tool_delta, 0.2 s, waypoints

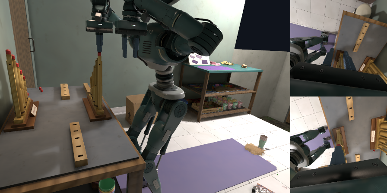R -204 95 881, 0 100 0, -92 0 -40, 0. L -52 91 737, 0 100 0, -91 0 -42, 31. Base. Camera 456, 3 33 94, 100 -8 0

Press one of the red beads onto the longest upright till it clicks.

R500500509500500500500 L500501500 B500500500
